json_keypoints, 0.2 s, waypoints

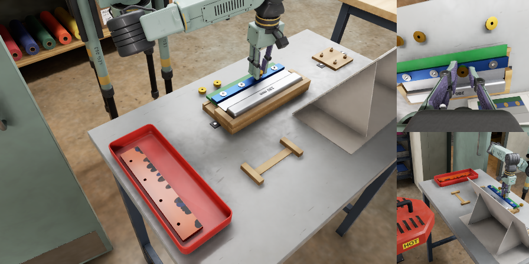R 611 260 72, 0 0 -100, -1 100 0, 24. Base. Camera 1213 -238 603, -62 30 -73, 45 89 -1
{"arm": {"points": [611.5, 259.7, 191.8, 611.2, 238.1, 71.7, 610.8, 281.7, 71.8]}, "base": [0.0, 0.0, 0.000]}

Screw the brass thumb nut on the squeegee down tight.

{"arm": {"points": [612.7, 259.5, 191.8, 604.0, 244.6, 71.8, 620.6, 275.3, 71.8]}}
